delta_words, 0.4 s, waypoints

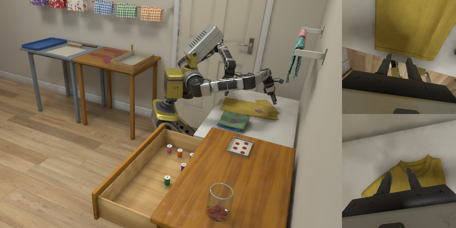R 756 806 1795, 44 88 -17, -35 -1 -94, 41. L 443 807 1908, 0 100 0, -34 0 -94, 41. Base. Camera 1644, 2 46 89, 100 -5 0

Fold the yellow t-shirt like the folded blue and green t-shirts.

R right 8 down 61 away 23 tipaway 0 L right 8 down 61 away 23 B500500500
